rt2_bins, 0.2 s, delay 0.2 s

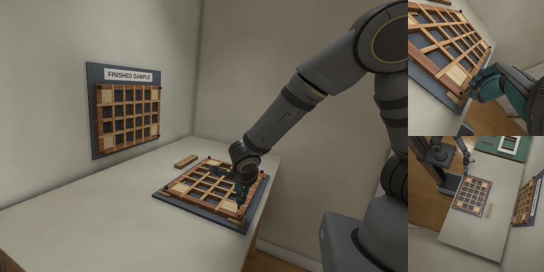R 392 -95 886, 1 0 -100, -2 -100 0, 7, tips 13 29 104, 20 49 105, 5 47 105. Base. Camera 292 458 1236, 39 -88 -27, -90 -42 9

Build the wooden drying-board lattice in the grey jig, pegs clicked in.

0 128 128 128 128 128 128 255 128 128 128 128 128 128 128 128 128 128 128 128
